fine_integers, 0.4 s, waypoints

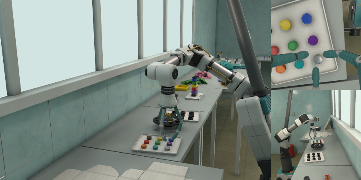R 435 174 878, 0 -1 -100, -87 50 -1, 36, tips 0 -24 200, 21 12 200, -21 12 199. Base. Camera -80 1295 1361, 51 -84 -21, -86 -51 -2
43540,17359,87810,15720,-27177,132,3562,0,-2418,19958,2126,1221,19964,-2077,1190,19945,0,0,0

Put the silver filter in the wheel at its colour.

42868,18939,85614,16008,-27026,80,3556,0,-2388,19936,2152,1187,19980,-2029,1137,19934,-6,-13,1
